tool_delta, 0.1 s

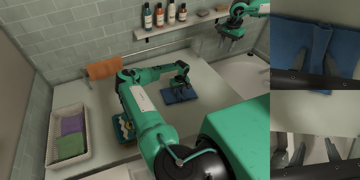R 426 535 732, 0 100 0, -53 0 85, 45. L 184 801 667, 0 100 -1, -98 0 -18, 40. Base. Camera 820, -10 74 67, 99 13 0

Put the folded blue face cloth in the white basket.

R500500500 L500500503500500500494 B500500500
